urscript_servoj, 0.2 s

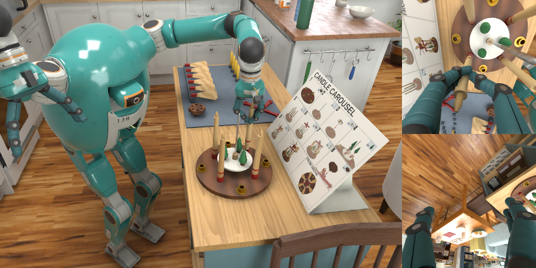R joints 97 127 -39 124 121 -93 -57, 334 -387 339, 34 0 -94, 0 100 0, 126, tips 0 -75 146, 12 74 147, -12 74 147. L joints 115 53 -77 85 -82 96 -80, 550 135 176, 3 8 -100, -74 -66 -8, 0, tips 0 6 144, 12 -2 145, -12 -15 146. Torso joints 427. Base. Camera 901 -633 728, -46 66 -60, 82 58 1
servoj([1.6860, 2.2189, -0.6830, 2.1681, 2.1191, -1.6174, -0.9948]) # right
rq_move(0) # right
set_thumb([0.000, -0.075, 0.146]) # right
set_index([0.012, 0.074, 0.147]) # right
set_middle([-0.012, 0.074, 0.147]) # right
servoj([2.0109, 0.9203, -1.3403, 1.4915, -1.4284, 1.6771, -1.3963]) # left
rq_move(255) # left
set_thumb([0.000, 0.006, 0.144]) # left
set_index([0.012, -0.002, 0.145]) # left
set_middle([-0.012, -0.015, 0.146]) # left
set_torso([0.427])
set_base([0.000, 0.000, 0.0000])

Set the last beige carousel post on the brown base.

servoj([2.0092, 0.9202, -1.3406, 1.4920, -1.4296, 1.6756, -1.3963]) # left
set_thumb([0.000, -0.014, 0.132]) # left
set_index([0.012, -0.004, 0.146]) # left
set_middle([-0.012, 0.018, 0.126]) # left
set_base([0.000, 0.000, 0.0003])
